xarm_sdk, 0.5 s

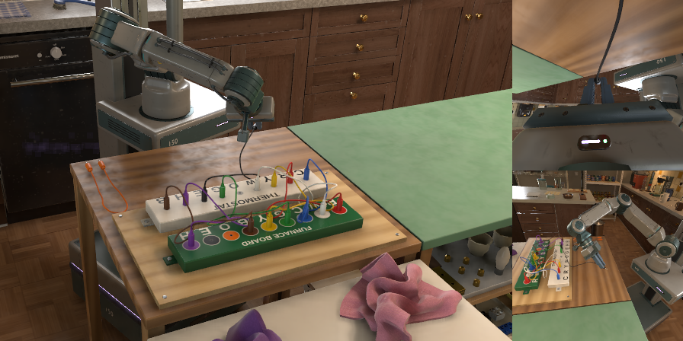R 485 -61 85, -37 59 -72, -78 -62 -11, 11. Base. Camera 1477 -1138 770, -59 65 -49, 72 69 5
arm.set_servo_cartesian([485.0, -60.6, 85.0, -171.5, 43.4, -45.9])
arm.set_gripper_position(85)
base.move(0.0, 0.0, 0.0)

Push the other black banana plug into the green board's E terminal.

arm.set_servo_cartesian([519.4, -135.0, 108.6, -166.8, 21.4, -31.6])
arm.set_gripper_position(0)
